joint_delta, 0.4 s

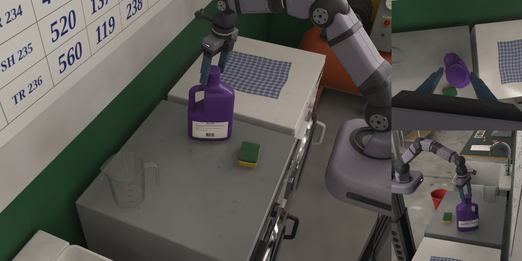R joints 15 38 71 0 61 0, 595 -142 265, 17 -4 -99, -25 -97 0, 85. Torso joints 921. Camera 162 958 1053, 31 -69 -66, -91 -41 1

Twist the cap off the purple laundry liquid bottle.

R500504496500500500500
